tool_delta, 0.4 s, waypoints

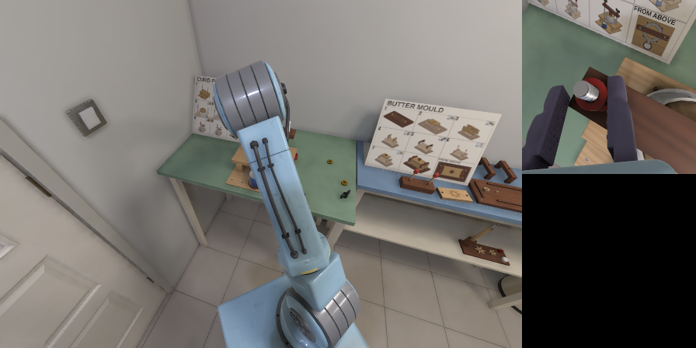R -63 439 736, -26 60 76, 95 0 32, 34. Base. Head -23 46. Camera 676, 0 72 70, 100 0 0

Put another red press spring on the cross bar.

R519504487 B500500500
